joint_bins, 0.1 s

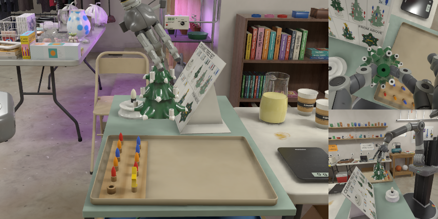R joints -18 3 -27 107 -10 49 69, 623 -72 298, 45 -5 -89, -4 -100 4, 19, tips 0 -22 175, 30 95 176, 0 20 178, -30 95 176. Torso joints 674. Base. Camera 193 -1164 555, 36 86 -36, 93 -38 2

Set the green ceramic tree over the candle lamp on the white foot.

122 126 133 126 117 134 143 6 128 128 128 128 128 128 128 128 128 128 128 128 128 128 128 128
